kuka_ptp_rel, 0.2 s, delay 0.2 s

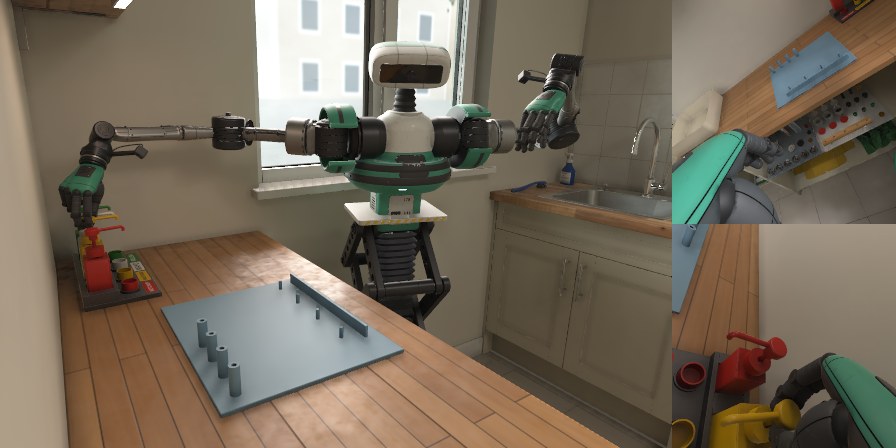R joints 86 114 -85 51 122 -63 -61, 172 -832 164, -1 -12 -99, 98 -17 1, 10, tips 14 35 123, 24 61 125, 6 59 124, -10 43 56, -22 42 51. L joints 107 91 -64 129 128 -84 -15, 298 236 337, 0 0 -100, -46 89 0, 96, tips 15 12 123, 21 -106 124, 4 -106 125, -13 -107 122, -28 -104 102. Torso joints 298. Base. Camera 1299 -505 438, -94 22 -26, 23 97 0

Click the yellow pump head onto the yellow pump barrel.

R: PTP_REL {A1 -0.06, A2 0.21, A3 -0.45, A4 0.53, A5 -0.07, A6 0.83, A7 0.88}
R: GRIP(0.0)
R: SET_thumb({thumb_x -0.1, thumb_y -1.0, thumb_z 0.5})
R: SET_middle({middle_x 0.0, middle_y 1.0, middle_z 0.6})
